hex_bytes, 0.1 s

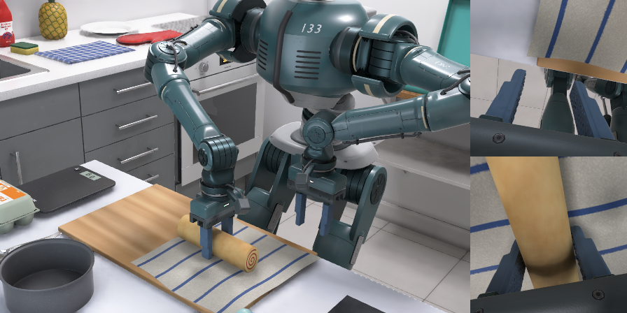R -20 663 1061, 0 100 0, -66 0 -75, 47. L 176 615 1082, -1 100 0, -76 0 65, 50. Base. Camera 692, 1 40 92, 100 -3 0

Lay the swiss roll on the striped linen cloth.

80F8047C08008008009608008008008008008008C6800800800
